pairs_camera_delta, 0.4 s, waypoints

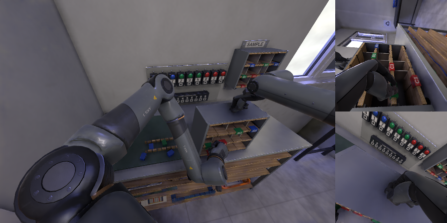R 355 12 581, -3 88 48, -5 -48 88, 0, tips 37 66 99, 25 45 64, 6 40 65, -13 37 59. L 238 201 601, -14 6 99, -90 41 -15, 0, tips 20 -35 124, 24 -54 124, 6 -44 75, -13 -40 67. Base. Head 37 38. Camera 643, 0 -79 -61

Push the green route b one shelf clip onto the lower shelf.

R: position x=+3 y=+22 z=+14 rotation rx=-2.9 ry=+0.4 rz=-0.9 thumb thumb_x=+0 thumb_y=-19 thumb_z=+16 index index_x=+0 index_y=+0 index_z=-1 middle middle_x=+0 middle_y=+0 middle_z=+0 ring ring_x=+0 ring_y=+0 ring_z=+1 | L: position x=-3 y=-9 z=+10 rotation rx=+0.5 ry=-0.4 rz=-0.4 thumb thumb_x=-7 thumb_y=-4 thumb_z=-1 index index_x=+0 index_y=-6 index_z=+2 middle middle_x=+0 middle_y=+0 middle_z=+0 ring ring_x=+0 ring_y=+0 ring_z=+0 | base forward=+0 left=+0 turn_left=+0.0
